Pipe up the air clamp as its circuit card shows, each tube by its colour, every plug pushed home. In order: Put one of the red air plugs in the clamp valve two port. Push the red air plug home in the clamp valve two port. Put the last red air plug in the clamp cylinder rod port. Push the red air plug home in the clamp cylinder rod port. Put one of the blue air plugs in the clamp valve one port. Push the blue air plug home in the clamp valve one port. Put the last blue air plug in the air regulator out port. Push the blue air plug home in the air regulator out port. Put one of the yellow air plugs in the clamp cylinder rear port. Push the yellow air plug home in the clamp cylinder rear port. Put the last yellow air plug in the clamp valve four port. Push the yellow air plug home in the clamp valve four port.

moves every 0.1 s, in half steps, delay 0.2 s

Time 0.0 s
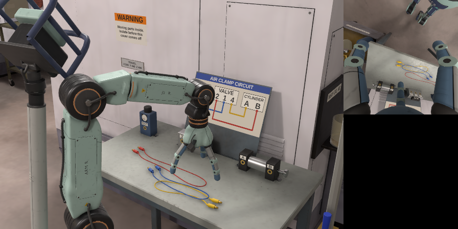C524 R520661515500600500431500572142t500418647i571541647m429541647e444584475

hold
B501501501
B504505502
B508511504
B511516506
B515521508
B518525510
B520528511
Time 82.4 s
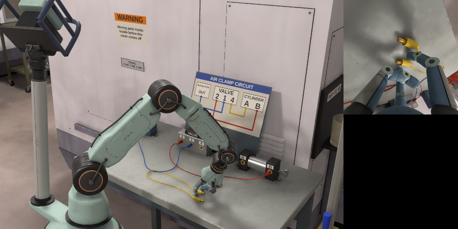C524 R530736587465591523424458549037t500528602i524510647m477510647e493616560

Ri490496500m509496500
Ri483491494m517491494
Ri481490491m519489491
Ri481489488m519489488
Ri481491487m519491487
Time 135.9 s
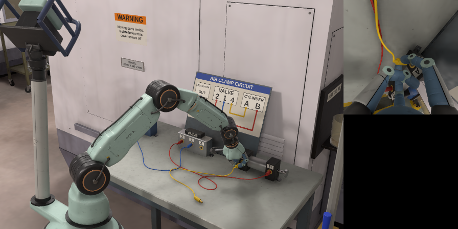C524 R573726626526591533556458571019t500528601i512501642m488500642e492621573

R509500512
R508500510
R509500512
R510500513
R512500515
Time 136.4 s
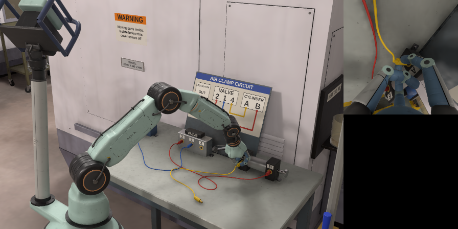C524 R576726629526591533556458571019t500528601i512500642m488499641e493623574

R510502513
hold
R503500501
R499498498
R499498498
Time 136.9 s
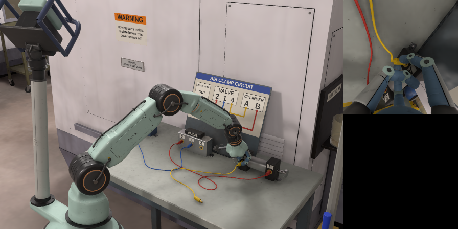C524 R577726630526591533556458571019t500528601i512499641m488498641e494625575

hold
hold
Rt500500501i509506498m491506499
hold
Rm491506498
Ri510507503m489508503
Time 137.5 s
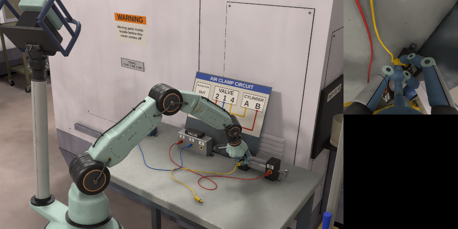C524 R577726630526590534556457571026t500528602i517503639m483503639e494625575

Rt500500499i502505505m497506505
Ri497503504m503504504
Ri495502504m506502504
Ri497501503m504501503
hold
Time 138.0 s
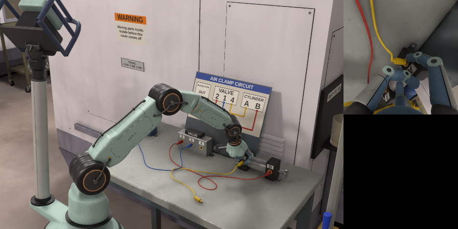C524 R577726630526590534556457571031t500528601i519509644m481510645e494625575

Rt500500501
hold
Ri499501501
R497502499502500499500
R491504493507500497500
R487506484510500492500
R484508481512500491500
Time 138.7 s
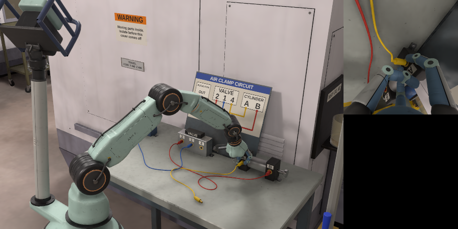C524 R576726630527590535555456571031t500528602i518511647m481510646e493623574

R486508482510500492500
R492506486507500495500
R495502493
hold
R500500500
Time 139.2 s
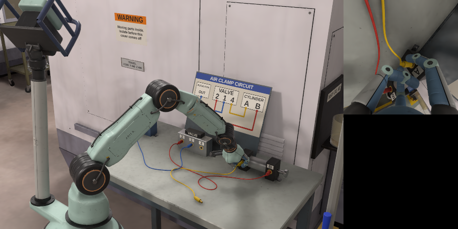C524 R573728626532585542553447567031t500528602i518511647m481510646e491619571

hold
hold
Ri486492496m514493497
R500500500499500498500i481489489m519490490
Ri481489489m519490489
Ri481490487m519490487
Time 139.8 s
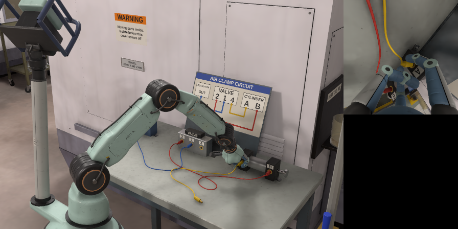C524 R573728625532585542553447567024t500528602i514508646m486508646e491619571

Ri481492486m519493486
Ri480494486m521496486
Ri481495487m520497487
Rt500500499i481496488
hold
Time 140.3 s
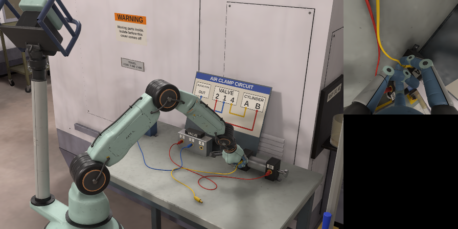C524 R573728626533585541552447567014t500528601i508501642m492501641e491620571

hold
R501500504
R509500512
R514498520
R521498526
R524498529t500500501i482502491m518504491
R523500532i481505491m519506492
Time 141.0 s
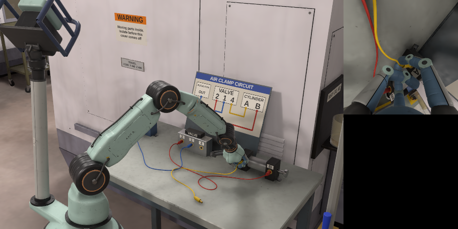C524 R575728628533585541552447567016t500528601i509494639m493493637e492622572

R523500530
R522500528t500500499
hold
R515500522
R507500512
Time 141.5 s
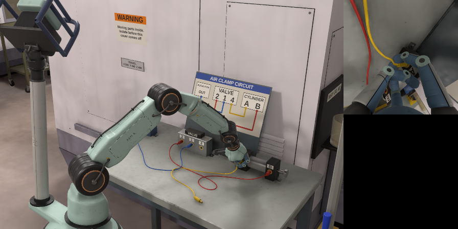C524 R577728630532585541553448567027t500528602i509484634m494483632e494624574

R499502503
R494502496
R490502491
R493502492
R497500497t500500501i481503490m520505490
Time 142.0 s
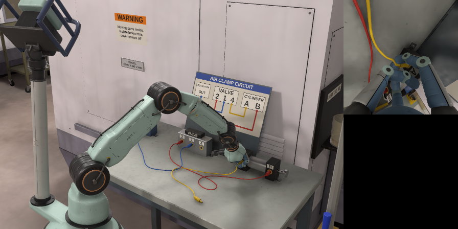C524 R576728628533585542552447567019t500528601i508492638m493490636e492621572

Ri480500488m520502488
R500498500t500500499
hold
Rt500500499m521500488
Rt500500501
hold
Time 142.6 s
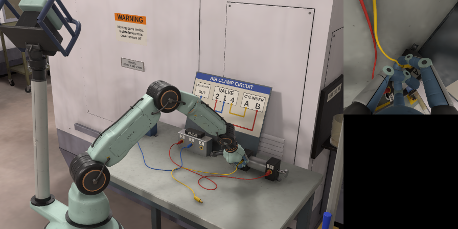C524 R575728627533585541552447567015t500528602i508496639m493495638e492621572

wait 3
R504498505
R509498512
R514496520
R520496529
R523496532i480505491m519506491
R524496533i479507491m520508491
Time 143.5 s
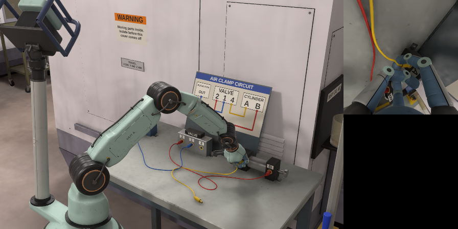C524 R576728629533585541552447567021t500528602i509489637m494488635e493623573

R524496533t500500501
R523498530
R520498529m520514495
R520500529
R518498529
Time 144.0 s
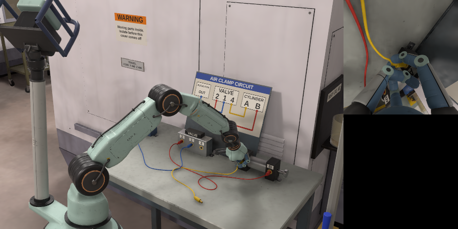C524 R578728631532585541552448567030t500528602i509482633m494481631e494625574

R517494528
R519492525
R520490522
R521490522
R521494522
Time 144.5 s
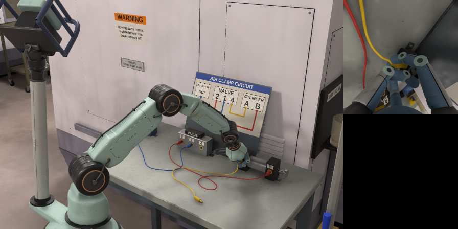C524 R578728632532585541553448567030t500528603i507481632m495480630e494625574

R520494522
R515494522
R504492509
R495492498
R486494486
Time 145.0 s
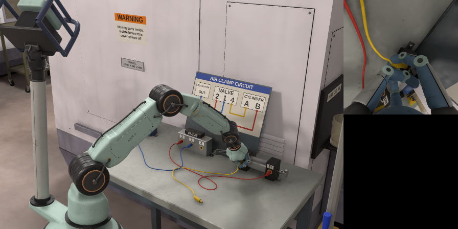C524 R578728632532585542552447567030t500529603i508482633m494481631e494625574

R482494481t500500499m520510492
R485494484t500500498i479503487m522504487
R489494489i478499485m524499484
Ri478496484m524497482
Rt500500501i477496483
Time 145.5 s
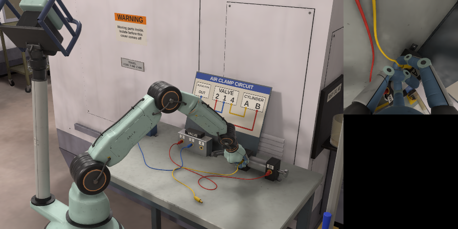C524 R575729628533585542552447567014t500528601i508496640m494495639e492621572

hold
hold
R501492502
R506492509
R509492512
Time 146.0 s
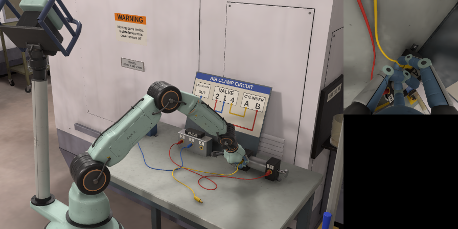C524 R576729628533585541552447567014t500528602i508496639m494494639e493622572

R510492515
R507492512
Rt500500499i477502486m523503485
R498492501i478504487m523504486
R493494492
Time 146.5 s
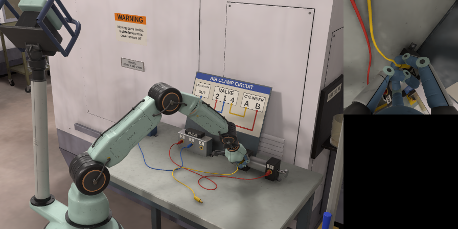C524 R577729630533585541552447567021t500528602i508489637m494488636e493623573

R492494490t500500501i478503487
R490494491i477501486
R493494492i477499484m524500483
hold
hold
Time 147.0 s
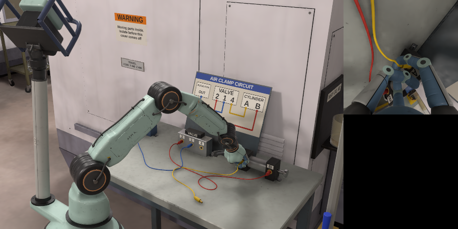C524 R576729628533585542552447567015t500529602i507494639m493493638e493622573

hold
Rt500500499i499502500m502502501
Ri510506500m489506502
Ri509505499m491505499
Ri510504498m491505499
Rt500500501i512508502m488509502
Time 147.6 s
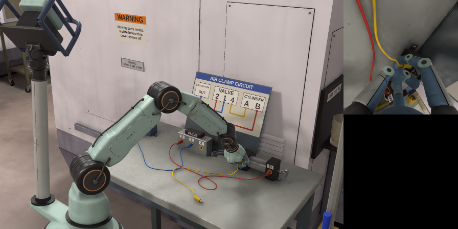C524 R575728628533585542552447567020t500529601i513498639m487497639e492621572

Ri511511506m488513506
Ri505511507m493512507
Rm498508505
Ri498504503m501504503
Rt500500499
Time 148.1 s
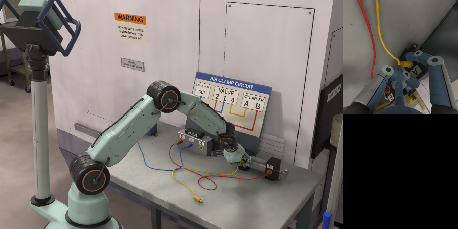C524 R575728628533585542552447567039t500528602i525511645m475511645e492621572

Ri499501501m501501501
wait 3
Rt500500501
hold
hold
R489476487
R476450471500502500500
R457442452501520502500
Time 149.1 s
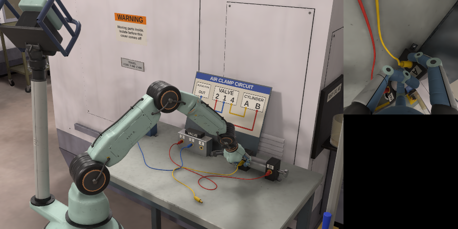C524 R575728627533585541552447567038t500529602i523513647m477513647e491619571

R442452441499538503500
R446470450497540503500
R457486463495538504500
R467496472497534503500
R474498478499528503500
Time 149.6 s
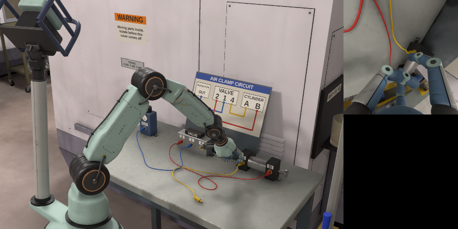C524 R562715614542586530570449549038t500528602i523513647m477513647e476604566

R479498480499524503500
R481498484498524501500
R478498483498526501500
R478498483499528503500
R477498479499532503500
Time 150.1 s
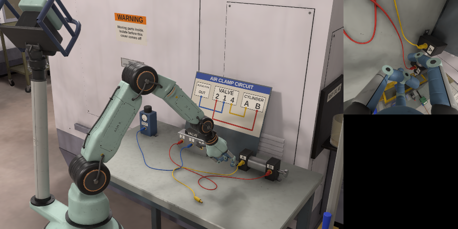C524 R556715609546586520580450533038t500529602i523513647m477513647e471600566

R471498475499538503500
R461500468499550503500
R453498463500564504500
R446500455500574506500
R439504449502582506500
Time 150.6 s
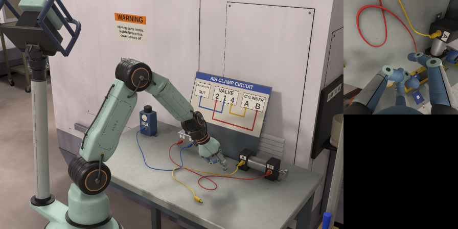C524 R546714600547588498588453495038t500529602i523513647m477513647e465598566

R434510442502584506500
R432518437502580506500
R441526444502564506500
R454528456501546504500
R469526469501526502500
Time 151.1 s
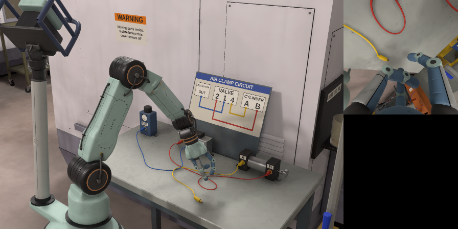C524 R530717585533590472568457440038t500528602i523513647m477513647e462596566

R483520483501510502500
R491512493
R497504497
R499502498
hold
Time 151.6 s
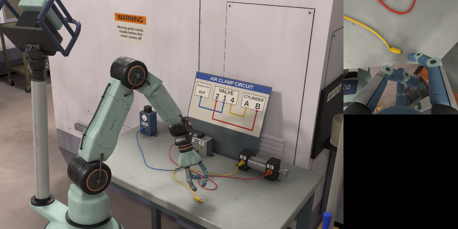C524 R523722579526591468557458429038t500529602i523513647m477513647e463597567

R500500500
hold
R500502500
R498518501
R495536504500502500500
R495544504
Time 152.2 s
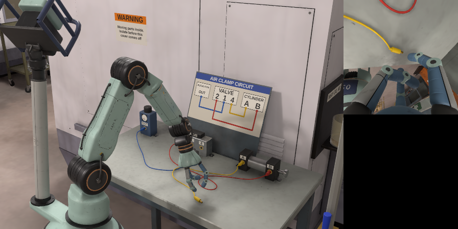C524 R523724579526591468557458429038t500529602i523513647m477513647e464598567

R497548503499502498500
R497542503
R498534501
R500524500500500500500
R500516500
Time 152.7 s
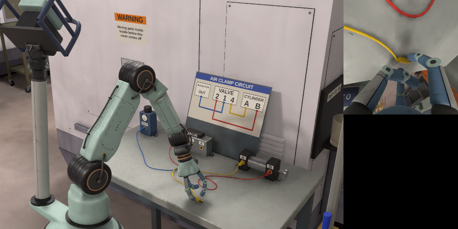C524 R522736579526591467556458429038t500529602i523513647m477513647e470604573

R500508500
hold
hold
Ri499499500m500498500
Rm500497500
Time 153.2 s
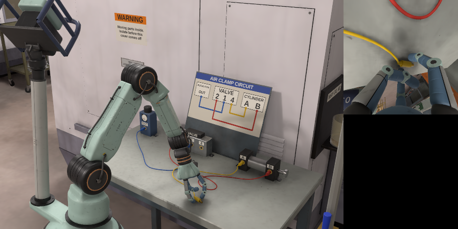C524 R522737579526590466556457429039t500529602i523514647m477514646e471605574

R501500497
R501494497501498502500i498498500m500496500
hold
Ri501500500m500502500
R500498500i501501500
hold
Ri491495500m510495500
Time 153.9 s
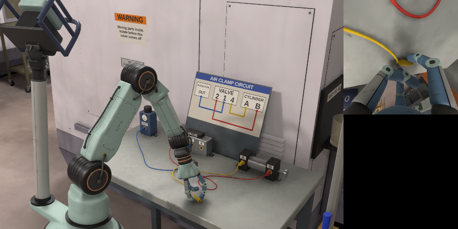C524 R522736579526591467557458429037t500528602i522513647m477513646e471604573

Ri483491494m516490494
Ri481489491m519489491
Ri481489488m519489488
Ri481491487m519491487
Ri480494487m520494487
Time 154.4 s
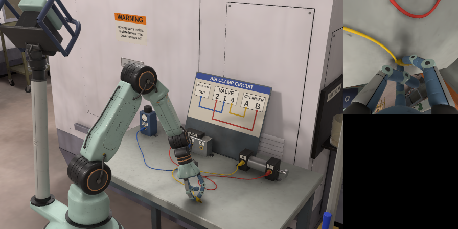C524 R522736579526591467557458429020t500529602i512504643m488504643e470604573

Ri479497487m521497487
hold
hold
hold
hold
R500480500500498500500
